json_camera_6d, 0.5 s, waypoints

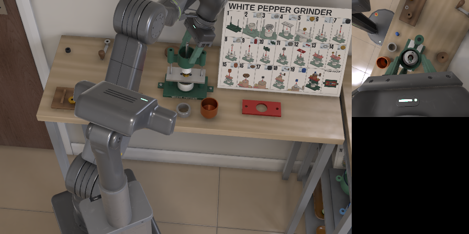R 40 -207 1645, -35 67 65, -41 -74 54, 58. Base. Camera 1372, 1 -59 -80
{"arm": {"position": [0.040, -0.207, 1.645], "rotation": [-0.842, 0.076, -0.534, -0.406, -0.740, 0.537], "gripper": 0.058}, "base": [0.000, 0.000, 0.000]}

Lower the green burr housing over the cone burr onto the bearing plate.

{"arm": {"position": [0.039, -0.173, 1.692], "rotation": [-0.842, 0.075, -0.534, -0.406, -0.740, 0.537], "gripper": 0.047}, "base": [0.000, 0.000, 0.000]}
